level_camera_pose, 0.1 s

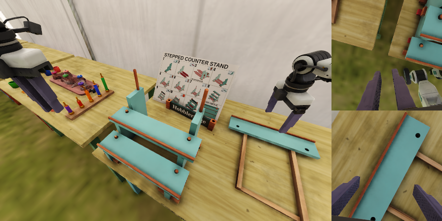R 499 403 367, 19 98 -2, -14 0 -99, 114. L -352 250 278, -1 100 0, 100 1 -9, 23. Base. Head 3 43. Camera 533, 0 69 73, 100 0 0
R625601342519598498486500401114 L412562319499600500600501491023 B500500500 E500500

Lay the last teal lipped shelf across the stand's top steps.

R627604341519598495471500404114
